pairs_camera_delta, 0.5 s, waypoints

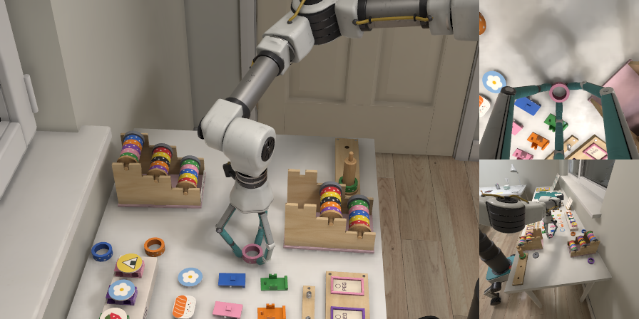R 26 192 1488, 2 77 64, 100 -6 5, 39, tips 0 -25 199, 23 13 199, -22 13 199. Base. Camera 1115, -2 -77 -64

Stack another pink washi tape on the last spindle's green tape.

position x=-2 y=-47 z=-39 rotation rx=-0.4 ry=+0.2 rz=-0.3 grip=-17 thumb thumb_x=+0 thumb_y=+21 thumb_z=-7 index index_x=-27 index_y=-16 index_z=-10 middle middle_x=+26 middle_y=-16 middle_z=-10 | base forward=+0 left=+0 turn_left=+0.0
